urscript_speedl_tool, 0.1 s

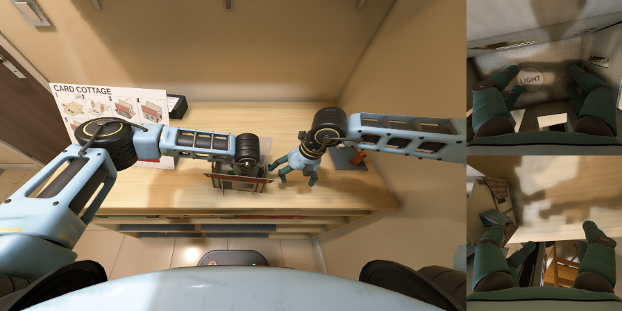R 192 458 250, -7 100 0, 99 7 -11, 112, tips 18 -66 131, 19 66 131, -19 66 131, -19 -23 131. L 47 533 289, 5 98 18, 96 0 -29, 73, tips 19 44 131, 19 -45 131, -19 -45 131, -19 46 131. Base. Head 0 54. Camera 553, 0 81 59, 100 0 0

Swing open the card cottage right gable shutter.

speedl(in_tool([0.042, 0.013, 0.027, 0.00, 0.00, 0.00]), a=5) # right
rq_move(0) # right
set_thumb([0.000, 0.000, 0.000]) # right
set_index([0.000, 0.000, 0.000]) # right
set_middle([0.000, 0.000, 0.000]) # right
set_ring([0.000, 0.000, 0.000]) # right
speedl(in_tool([0.000, 0.000, 0.000, 0.00, 0.00, 0.00]), a=5) # left
rq_move(83) # left
set_thumb([0.000, 0.000, 0.000]) # left
set_index([0.000, 0.000, 0.000]) # left
set_middle([0.000, 0.000, 0.000]) # left
set_ring([0.000, 0.000, 0.000]) # left
set_base([0.000, 0.000, 0.00])
set_head([0.00, 0.00])
